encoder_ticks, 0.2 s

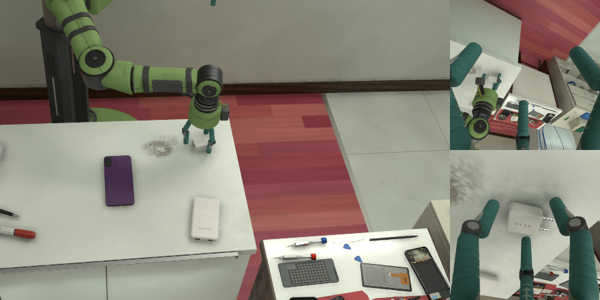R joints 74 41 -67 69 -106 97 -158, 571 -297 19, 0 0 -100, -6 100 0, 66. L joints 122 5 -86 77 -60 103 -103, 410 -47 290, 0 0 -100, 0 100 0, 102. Torso joints 776. Camera 978 -1334 1323, -20 61 -77, 89 44 13
2885,2513,1282,2839,845,3146,245,66,3433,2102,1071,2929,1365,3215,878,102,776

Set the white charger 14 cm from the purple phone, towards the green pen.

2885,2513,1282,2839,845,3146,246,26,3433,2102,1071,2929,1365,3215,878,102,776
